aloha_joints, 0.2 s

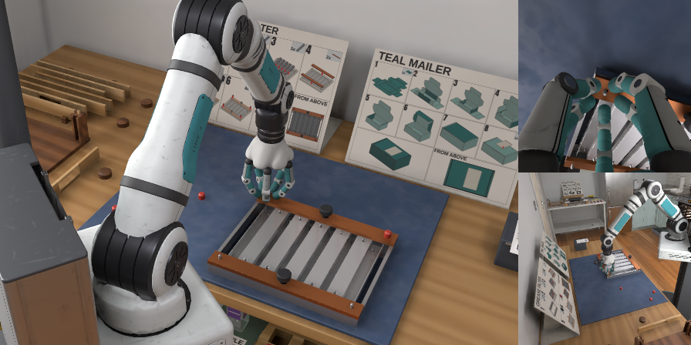R joints -38 37 101 0 42 128, 490 334 863, 0 0 -100, 0 -100 0, 26, tips 0 -21 147, 20 -6 147, 12 17 146, -13 17 146, -20 -6 147. Torso joints 663. Base. Camera -183 -720 1833, 42 69 -59, 87 -50 4
[-0.659, 0.643, 1.764, 0.001, 0.734, 2.229, 0.17, 0.000, -0.021, 0.147, 0.020, -0.006, 0.147, 0.012, 0.017, 0.146, -0.013, 0.017, 0.146, -0.020, -0.006, 0.147, 0.663, 0.000, 0.000, 0.000]

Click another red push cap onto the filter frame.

[-0.659, 0.647, 1.764, 0.001, 0.731, 2.228, 0.17, 0.000, -0.020, 0.147, 0.020, -0.006, 0.147, 0.012, 0.017, 0.146, -0.013, 0.017, 0.146, -0.020, -0.006, 0.147, 0.663, 0.000, 0.000, 0.000]
